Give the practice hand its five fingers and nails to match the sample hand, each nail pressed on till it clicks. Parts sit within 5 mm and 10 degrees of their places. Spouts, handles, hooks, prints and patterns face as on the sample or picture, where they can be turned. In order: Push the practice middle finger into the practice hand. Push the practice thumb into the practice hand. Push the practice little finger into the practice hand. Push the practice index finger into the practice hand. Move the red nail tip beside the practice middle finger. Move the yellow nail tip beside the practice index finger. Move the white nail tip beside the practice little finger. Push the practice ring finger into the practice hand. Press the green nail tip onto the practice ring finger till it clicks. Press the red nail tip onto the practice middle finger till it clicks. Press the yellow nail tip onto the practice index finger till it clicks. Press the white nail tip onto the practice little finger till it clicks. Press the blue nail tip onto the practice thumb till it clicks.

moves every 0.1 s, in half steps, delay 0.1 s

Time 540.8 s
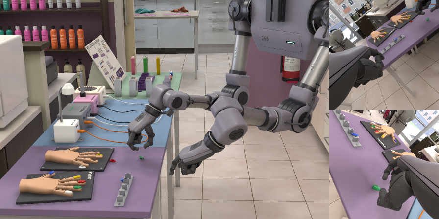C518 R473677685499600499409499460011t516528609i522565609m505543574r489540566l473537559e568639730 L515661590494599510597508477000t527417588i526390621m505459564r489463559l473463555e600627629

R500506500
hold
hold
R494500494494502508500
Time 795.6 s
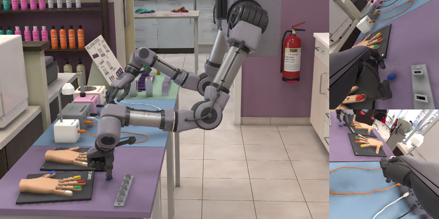C518 R452654762499599488422492439000t543585592i527619617m505544591r489546598l470554596e544637774 L445679638499600501543501410017t516475608i523431609m505457574r489460566l473462559e530626635

Rt496495502i499493503m500499488l501493474
Rt497497501m500500493
Rt496502494i500499500l500501495
Rt494504494m500500496
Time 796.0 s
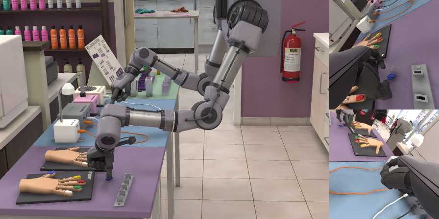C518 R452654762499599488422492439000t534579594i526610622m505540566r489538559l473535558e544637774 L445679638499600501543501410017t516475608i523431609m505457574r489460566l473462559e530626635

Rt495504495
Rt496502498
hold
hold
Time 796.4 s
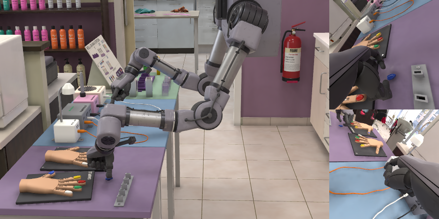C518 R452654762499599488422492439000t527583588i526610621m505540564r489538559l473536555e544637774 L445679638499600501543501410017t516475608i523431609m505457574r489460566l473462559e530626635

hold
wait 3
L504510499t500497500i500503500
L506518498t500496500i500505500
L504520501501498497500
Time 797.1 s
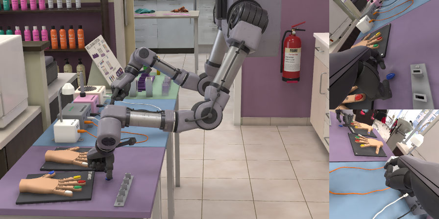C518 R452654762499599488422492439000t527583588i526610621m505540564r489538559l473536555e544637774 L446681638500600501543501410013t516473608i523434609m505457574r489460566l473462559e531627635

L502518499t500499499i500501499
L500510500500500500500t500502500i500501500
Lt500499500
Lt499500500i500502500
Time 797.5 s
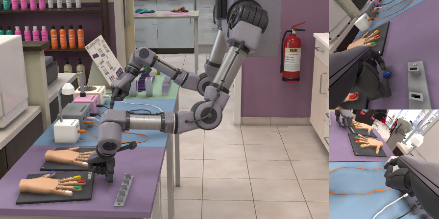C518 R452654762499599488422492439000t527583588i526610621m505540564r489538559l473536555e544637774 L446683638500600501544501410011t516472608i522436609m505457574r489460566l473462559e530627635

Li500500501
Lt500499500
Li500499500
L499500503499502503500
hold
L501500502500500500500
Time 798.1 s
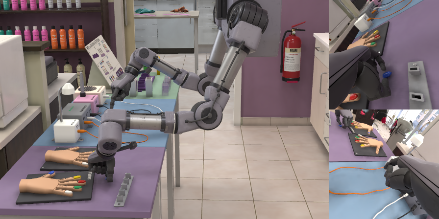C518 R452654762499599488422492439000t527583588i526610621m505540564r489538559l473536555e544637774 L446683638499600501543501410010t515471608i522436609m505457574r489460566l473462559e530627636

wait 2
Lt500499500i500501500
Lt500495500i500505500
hold
Li500505500
